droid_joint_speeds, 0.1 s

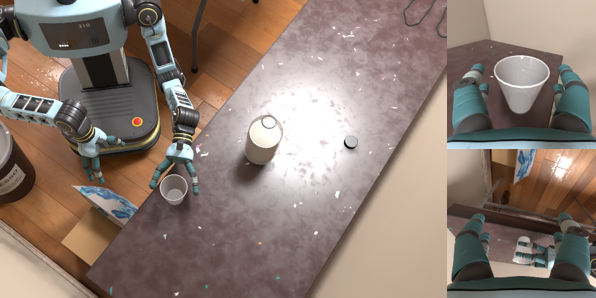R joints 99 6 -76 67 -93 89 92, 553 58 108, 22 24 -95, -85 52 -7, 112, tips 19 -66 131, 19 66 131, -19 66 131, -19 -66 131. L joints 21 8 8 107 -144 53 -112, 655 247 74, 94 -29 -15, -29 -96 3, 112, tips 19 66 131, 19 -66 131, -19 -66 131, -19 66 131. Torso joints 432. Camera 1103 247 1434, -37 11 -92, 17 98 5

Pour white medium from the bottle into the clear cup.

[-0.09, 0.26, 0.00, 0.46, -0.17, -0.39, -1.05, 0.00, 0.000, 0.000, 0.000, 0.000, 0.000, 0.000, 0.000, 0.000, 0.000, 0.000, 0.000, 0.000, -0.26, -0.01, 0.19, 0.42, 0.09, 0.21, -0.01, 0.00, 0.000, 0.000, 0.000, 0.000, 0.000, 0.000, 0.000, 0.000, 0.000, 0.000, 0.000, 0.000, -0.001]
